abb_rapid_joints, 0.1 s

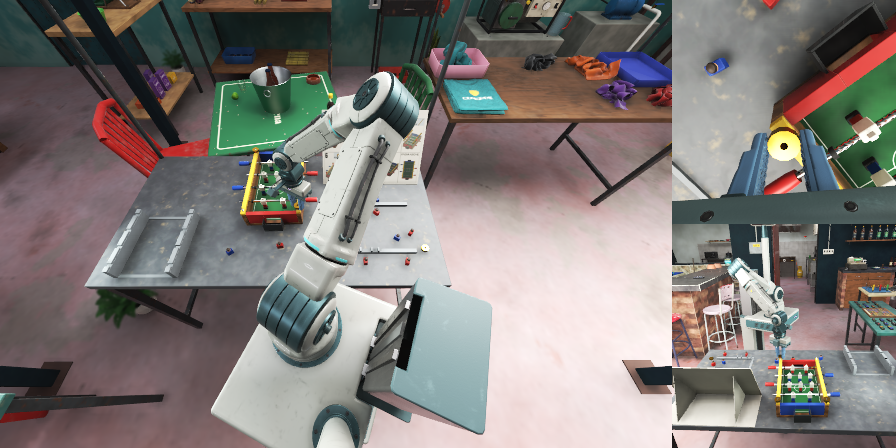R joints 101 55 55 118 -66 47 -86, 295 -374 113, 0 1 -100, 99 -14 0, 26. Torso joints 593. Base. Head -67 56. Camera -49 84 812, 22 -51 -83, -92 -39 0
MoveAbsJ [100.7,55.0,55.1,117.5,-65.6,46.9,-86.3], vmax, fine, tool0;
g_MoveTo 26.5;
Set_torso [593.1];
Set_base [0.0,0.0,0.0];
Set_head [-67.3,56.1];

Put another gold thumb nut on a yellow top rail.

MoveAbsJ [100.2,55.5,54.3,117.5,-66.4,46.4,-85.8], vmax, fine, tool0;
g_MoveTo 16.7;
Set_head [-67.2,56.0];
